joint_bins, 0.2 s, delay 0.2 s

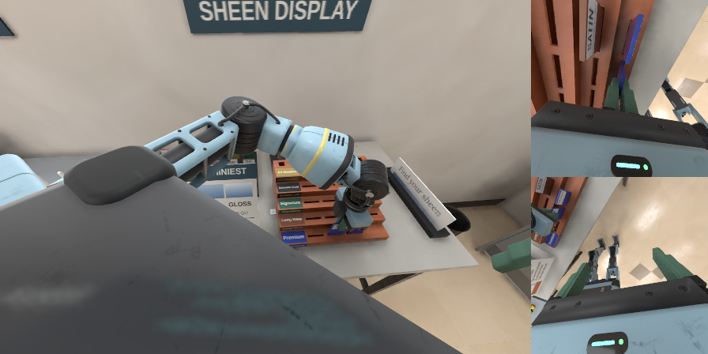R joints 114 56 -80 126 -68 103 -107, 317 -235 344, 0 0 -100, 1 -100 0, 110. L joints 95 9 -106 86 -92 74 26, 429 -5 86, 0 0 -100, -78 -62 0, 5. Torso joints 515. Base. Head 33 47. Camera 81 44 589, 57 38 -73, 55 -83 0

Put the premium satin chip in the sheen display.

128 128 128 128 128 128 128 255 127 128 128 128 127 127 128 1 128 128 128 128 128 128
